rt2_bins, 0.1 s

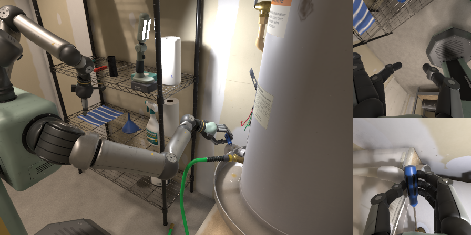R 782 -481 686, 54 -71 -45, 30 -34 89, 18, tips 0 -19 144, 23 16 146, 0 17 146, -23 17 147. L 382 106 866, 1 32 -95, -55 -79 -27, 45, tips 0 33 145, 23 -103 129, 0 -30 146, -23 -101 131. Camera -194 -815 1355, 73 49 -48, 55 -83 0

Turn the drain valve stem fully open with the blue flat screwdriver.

0 127 128 128 117 120 130 249 128 128 128 128 128 128 128 128 128 128 128 128 128 128 128 128 128 128 163 128 128 128 128 128 128 128 128 128 128 128 128
